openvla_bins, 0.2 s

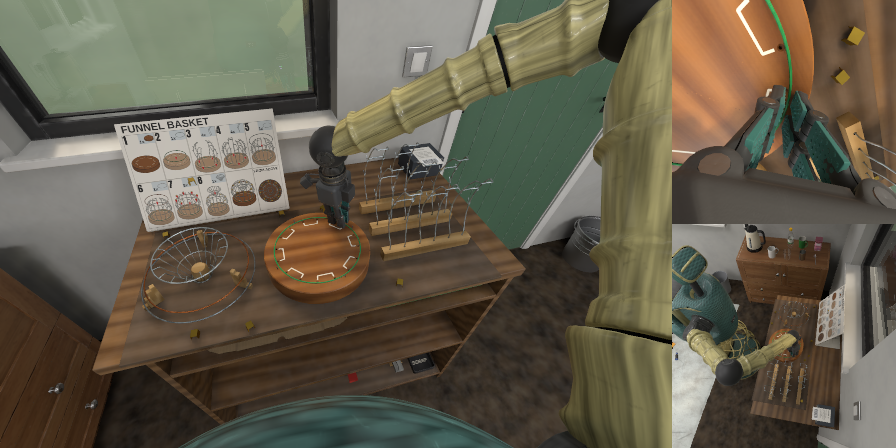R 6 -17 783, 9 63 77, 50 -70 51, 10. Base. Head -9 44. Camera 1458, 0 -72 -70

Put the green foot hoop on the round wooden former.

128 128 128 128 128 128 44 128 128 128 128 128
